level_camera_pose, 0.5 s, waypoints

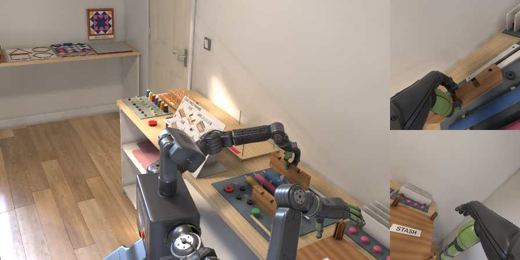R 454 724 891, 42 91 9, 88 -42 19, 96, tips 15 -12 123, 21 106 124, 4 106 125, -13 107 122, -28 104 102. L 503 938 1577, 0 100 0, -88 0 -48, 16, tips 16 -30 124, 23 -61 125, 6 -61 126, -10 -41 57, -22 -41 51. Base. Camera 1857, 3 44 90, 100 -6 0
R614681473542591509588458519096t500500500i500500500m500500500r500500500l500500500 L626734644500600500412500452016t500500500i500500500m500500500r500500500l500500500 B500500500

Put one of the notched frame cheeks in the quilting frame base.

R614681473542590508588457520096 L626726644499600500413500452001t501489497i499504499m500506498r500497498
